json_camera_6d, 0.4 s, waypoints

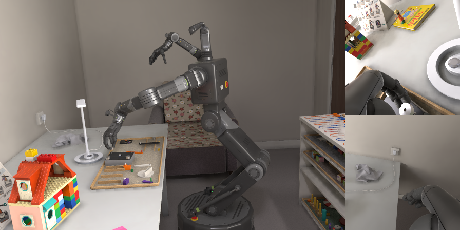R -108 -384 2458, -5 99 -16, -95 0 30, 96, tips 15 -12 123, 21 106 124, 4 106 125, -13 107 122, -28 104 102. L -348 180 1911, 6 97 25, 55 -24 80, 17, tips 15 -30 124, 24 -61 125, 6 -62 125, -10 -43 56, -22 -41 51. Base. Camera 696, -7 -97 -24
{"right": {"position": [-0.108, -0.384, 2.458], "rotation": [-0.292, -0.171, -0.941, -0.955, -0.004, 0.297], "gripper": 0.096, "thumb": [0.015, -0.012, 0.123], "index": [0.021, 0.106, 0.124], "middle": [0.004, 0.106, 0.125], "ring": [-0.013, 0.107, 0.122], "little": [-0.028, 0.104, 0.102]}, "left": {"position": [-0.348, 0.180, 1.911], "rotation": [-0.836, -0.085, 0.542, 0.545, -0.243, 0.802], "gripper": 0.017, "thumb": [0.015, -0.030, 0.124], "index": [0.024, -0.061, 0.125], "middle": [0.006, -0.062, 0.125], "ring": [-0.010, -0.043, 0.056], "little": [-0.022, -0.041, 0.051]}, "base": [0.000, 0.000, 0.000]}

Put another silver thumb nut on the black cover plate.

{"right": {"position": [-0.108, -0.384, 2.459], "rotation": [-0.292, -0.169, -0.941, -0.955, -0.006, 0.297], "gripper": 0.096, "thumb": [0.015, -0.012, 0.123], "index": [0.021, 0.106, 0.124], "middle": [0.004, 0.106, 0.125], "ring": [-0.013, 0.107, 0.122], "little": [-0.028, 0.104, 0.102]}, "left": {"position": [-0.348, 0.184, 1.912], "rotation": [-0.838, -0.083, 0.539, 0.541, -0.241, 0.806], "gripper": 0.003, "thumb": [0.017, -0.040, 0.122], "index": [0.023, -0.056, 0.124], "middle": [0.006, -0.057, 0.123], "ring": [-0.010, -0.043, 0.056], "little": [-0.021, -0.041, 0.052]}, "base": [0.000, 0.000, 0.001]}
